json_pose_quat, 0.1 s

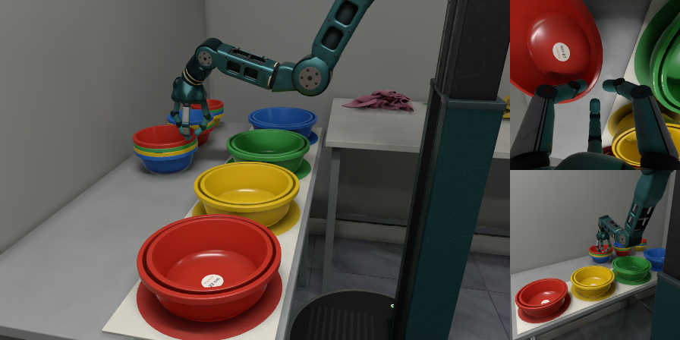R 568 -41 125, 9 -2 -100, -94 32 -9, 30, tips 0 -24 152, 20 11 152, -20 12 152. Base. Camera 119 992 495, 22 -89 -40, -97 -24 -1
{"arm": {"position": [0.568, -0.041, 0.125], "rotation": [0.028, -0.583, 0.811, -0.035], "gripper": 0.030, "thumb": [0.000, -0.024, 0.152], "index": [0.020, 0.011, 0.152], "middle": [-0.020, 0.012, 0.152]}, "base": [0.000, 0.000, 0.000]}

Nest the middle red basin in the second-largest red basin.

{"arm": {"position": [0.568, -0.041, 0.110], "rotation": [0.029, -0.584, 0.810, -0.037], "gripper": 0.023, "thumb": [0.000, -0.019, 0.152], "index": [0.017, 0.009, 0.152], "middle": [-0.016, 0.010, 0.152]}}
